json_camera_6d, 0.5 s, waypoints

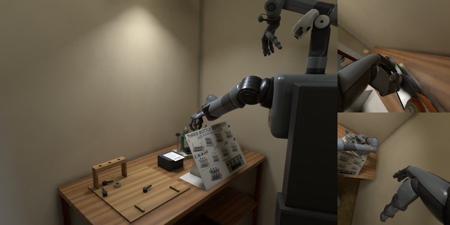R 540 -322 1210, 36 93 3, -11 1 99, 96, tips 17 -13 122, 29 106 123, 6 107 125, -18 107 121. L 190 109 1617, 0 98 22, 97 -5 24, 27, tips 16 -26 123, 26 -70 124, 6 -69 124, -13 -40 64. Base. Camera 653, -1 -97 -23
{"right": {"position": [0.540, -0.322, 1.210], "rotation": [-0.926, 0.363, -0.107, -0.111, 0.009, 0.994], "gripper": 0.096, "thumb": [0.017, -0.013, 0.122], "index": [0.029, 0.106, 0.123], "middle": [0.006, 0.107, 0.125], "ring": [-0.018, 0.107, 0.121]}, "left": {"position": [0.190, 0.109, 1.617], "rotation": [-0.245, -0.211, 0.946, 0.970, -0.053, 0.239], "gripper": 0.027, "thumb": [0.016, -0.026, 0.123], "index": [0.026, -0.070, 0.124], "middle": [0.006, -0.069, 0.124], "ring": [-0.013, -0.040, 0.064]}, "base": [0.000, 0.000, 0.000]}

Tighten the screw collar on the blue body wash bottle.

{"right": {"position": [0.540, -0.322, 1.210], "rotation": [-0.925, 0.364, -0.107, -0.111, 0.008, 0.994], "gripper": 0.096, "thumb": [0.017, -0.013, 0.122], "index": [0.029, 0.106, 0.124], "middle": [0.006, 0.107, 0.125], "ring": [-0.018, 0.107, 0.121]}, "left": {"position": [0.189, 0.109, 1.618], "rotation": [0.326, -0.209, 0.922, 0.945, 0.078, -0.317], "gripper": 0.011, "thumb": [0.020, -0.060, 0.110], "index": [0.024, -0.050, 0.119], "middle": [0.006, -0.054, 0.119], "ring": [-0.013, -0.040, 0.059]}, "base": [0.000, 0.000, 0.000]}
